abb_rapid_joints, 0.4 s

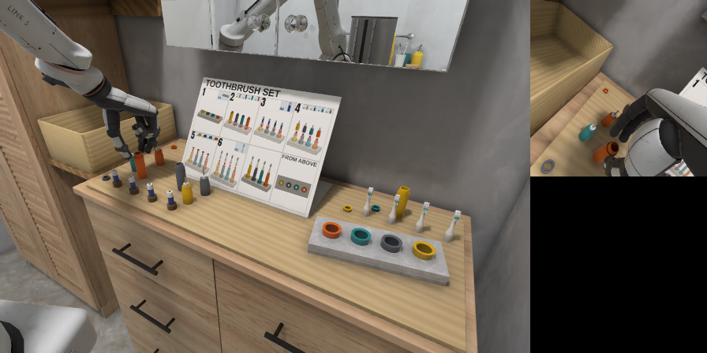R joints -10 13 115 -54 32 62, 652 48 104, 0 -1 -100, 92 -39 0, 35, tips 22 38 177, 33 93 178, 8 95 178, -14 57 94, -30 55 85. Torso joints 520. Camera -77 -392 455, 87 9 -49, 11 -99 2
MoveAbsJ [-10.0,13.3,114.5,-54.1,31.7,61.6], vmax, fine, tool0;
g_MoveTo 34.9;
Set_thumb [21.8,38.2,176.5];
Set_index [33.5,93.4,178.3];
Set_middle [8.5,95.5,177.9];
Set_ring [-14.1,57.1,93.6];
Set_little [-30.4,55.1,84.8];
Set_torso [520.5];

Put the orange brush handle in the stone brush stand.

MoveAbsJ [-10.0,15.6,115.7,-58.9,29.0,68.5], vmax, fine, tool0;
g_MoveTo 21.2;
Set_thumb [20.8,43.2,176.5];
Set_index [33.5,83.4,178.4];
Set_middle [8.4,87.0,177.9];
Set_ring [-14.1,57.2,93.7];
Set_little [-30.0,55.1,84.8];
